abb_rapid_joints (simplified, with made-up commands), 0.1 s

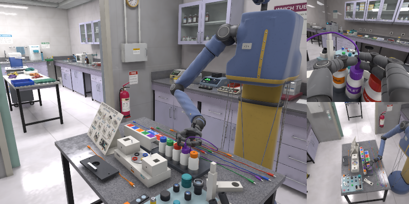R joints 21 38 -70 101 44 -15 120, 790 -96 166, 96 29 -4, 29 -95 7, 3, tips 0 -12 158, 15 11 157, -15 15 163. Torso joints 918. Base. Camera 1671 472 690, -71 -65 -27, -67 74 -1
MoveAbsJ [20.6,37.7,-70.4,100.6,44.5,-14.5,120.4], v10, fine, tool0;
g_MoveTo 2.7;
Set_thumb [0.0,-12.0,157.9];
Set_index [15.2,11.5,156.7];
Set_middle [-15.2,14.9,162.7];
Set_torso [917.6];
Set_base [0.0,0.0,0.0];

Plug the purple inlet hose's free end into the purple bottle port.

MoveAbsJ [20.3,37.6,-70.6,99.9,44.4,-14.3,120.7], v100, fine, tool0;
g_MoveTo 0.0;
Set_thumb [0.0,-1.5,150.9];
Set_index [15.2,8.4,155.3];
Set_middle [-15.2,-2.4,153.5];
Set_torso [916.6];
Set_base [0.1,0.0,0.0];
